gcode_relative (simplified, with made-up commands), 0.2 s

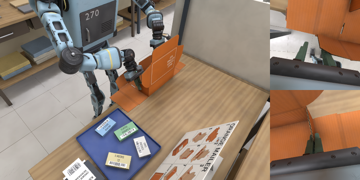R 474 -51 816, 51 1 -86, 1 -100 0, 2. L 342 283 811, 25 -14 -96, -3 -99 14, 40. Base. Camera 965 -615 1582, -47 50 -73, 72 69 0

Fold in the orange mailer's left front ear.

T1 G91 G1 X0.0 Y0.0 Z0.0 A0.0 B0.0 C0.0 S0.0
T2 G91 G1 X23.3 Y-3.3 Z9.8
